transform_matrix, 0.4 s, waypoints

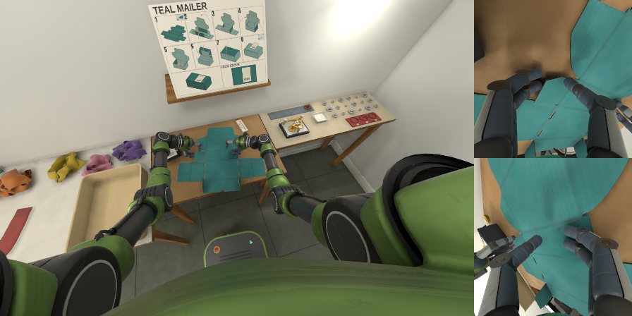R 654 -76 36, 28 55 -79, -35 -70 -62, 33, tips 0 -26 145, 12 25 146, -12 23 146. L 682 138 23, 9 -27 -96, 29 -91 29, 34, tips 0 26 146, 12 -25 146, -12 -25 147. Base. Camera 100 -12 851, 51 -10 -86, -19 -98 0
right matrix: 0.894 -0.352 0.277 0.654 -0.448 -0.705 0.550 -0.076 0.002 -0.616 -0.788 0.036; gripper: 0.033; thumb: 0.000 -0.026 0.145; index: 0.012 0.025 0.146; middle: -0.012 0.023 0.146
left matrix: 0.953 0.291 0.088 0.682 0.304 -0.913 -0.274 0.138 0.001 0.288 -0.958 0.023; gripper: 0.034; thumb: 0.000 0.026 0.146; index: 0.012 -0.025 0.146; middle: -0.012 -0.025 0.147
base: 0.000 0.000 0.000

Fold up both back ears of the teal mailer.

right matrix: 0.894 -0.353 0.275 0.653 -0.447 -0.704 0.551 -0.077 -0.001 -0.616 -0.788 0.031; gripper: 0.042; thumb: 0.000 -0.026 0.146; index: 0.012 0.030 0.147; middle: -0.012 0.036 0.148
left matrix: 0.954 0.273 0.127 0.681 0.301 -0.865 -0.402 0.131 0.000 0.422 -0.907 0.037; index: 0.012 -0.025 0.147
